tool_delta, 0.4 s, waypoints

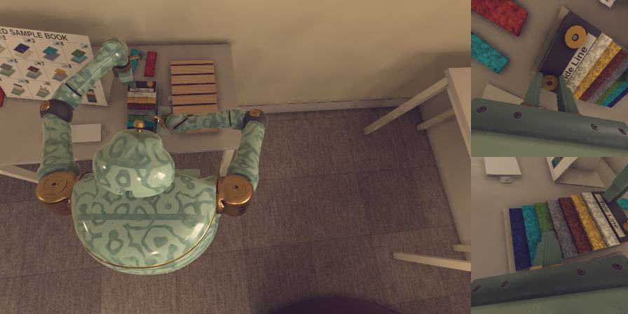R -276 1059 454, -75 57 33, 8 -41 91, 0. L -346 1025 603, 1 100 0, 28 0 -96, 24. Base. Camera 1102, 10 96 26, 100 -10 0

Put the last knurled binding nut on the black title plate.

R499500501500500500500 L499500503500500455514
